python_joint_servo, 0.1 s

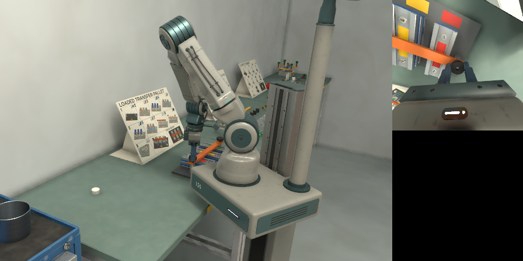R joints 40 36 -59 144 66 33 58, 50 -299 91, 0 0 -100, 54 84 0, 31. Torso joints 603. Base. Camera 806 856 691, -52 -79 -33, -85 53 7
arm.servo_j([0.703, 0.630, -1.022, 2.515, 1.152, 0.582, 1.006])
arm.gripper.move(0.031)
torso.move(0.603)
base.move(0.000, 0.000, 0.000)

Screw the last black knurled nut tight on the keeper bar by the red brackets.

arm.servo_j([0.634, 0.702, -1.109, 2.511, 1.202, 0.670, 1.475])
arm.gripper.move(0.021)
base.move(0.000, 0.000, 0.001)
